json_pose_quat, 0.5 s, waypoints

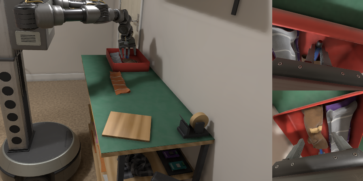R 628 140 103, 23 18 -96, -97 -5 -24, 85. L 653 336 23, 1 -24 -97, 100 5 0, 16. Base. Camera 327 -1428 608, 21 87 -44, 98 -20 8
{"right": {"position": [0.628, 0.140, 0.103], "rotation": [0.146, -0.723, 0.675, -0.020], "gripper": 0.085}, "left": {"position": [0.653, 0.336, 0.023], "rotation": [0.086, 0.685, 0.719, -0.084], "gripper": 0.016}, "base": [0.000, 0.000, 0.000]}

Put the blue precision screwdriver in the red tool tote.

{"left": {"position": [0.654, 0.328, 0.023], "rotation": [0.091, 0.685, 0.718, -0.085], "gripper": 0.008}}
